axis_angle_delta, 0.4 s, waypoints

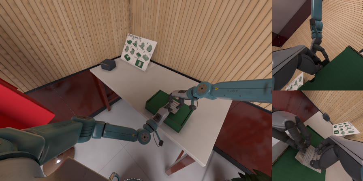R 588 -49 877, 3 -1 -100, 53 85 0, 34, tips 15 22 124, 21 71 125, 4 71 126. L 537 -28 875, 83 -36 -42, -39 17 -91, 0, tips 16 -40 123, 22 -51 126, 4 -52 124. Base. Head 22 44. Camera 146 31 1364, 67 27 -69, 37 -93 0

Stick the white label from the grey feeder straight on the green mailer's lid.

right position: 0.1 0.1 -1.8; rotation: 0.27 -0.95 -0.16 0.3; gripper: 3.4; thumb: 0.0 0.0 0.1; index: 0.0 0.0 0.0; middle: 0.0 0.0 0.0
left position: 0.0 0.0 -0.1; rotation: 0.98 0.13 0.16 0.1; thumb: 0.2 -0.9 -0.3; index: -0.1 0.7 -0.3; middle: 0.0 0.3 -0.1
base: 0.0 0.0 0.0
head: -0.1 0.0
